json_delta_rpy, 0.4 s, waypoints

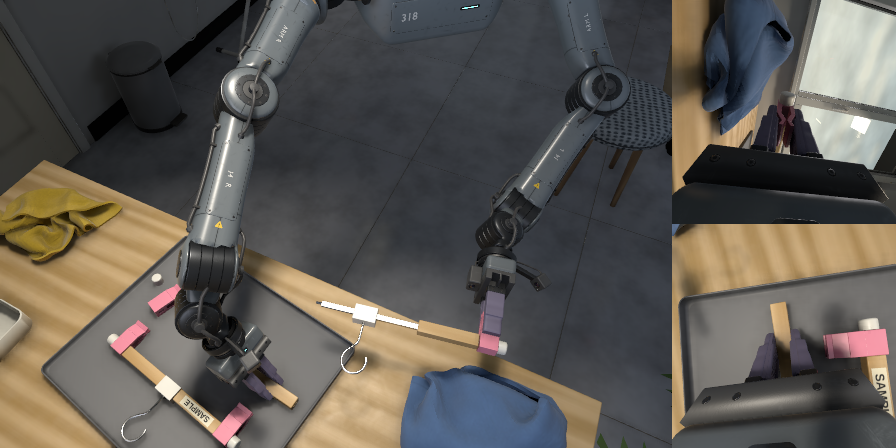R 674 -498 782, 37 36 -86, 70 -72 0, 21. L 707 -118 877, 88 -48 0, 1 3 100, 21. Camera 985 -420 1630, -59 11 -80, 23 97 -3

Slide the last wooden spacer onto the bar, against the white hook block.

{"right": {"position": {"x": -4.5, "y": 6.3, "z": 29.4}, "rotation": {"roll": 0.0, "pitch": 0.0, "yaw": 2.4}, "grip": 0.00}, "left": {"position": {"x": 0.2, "y": 0.0, "z": 0.5}, "rotation": {"roll": -0.4, "pitch": 0.0, "yaw": 0.0}, "grip": 0.00}}
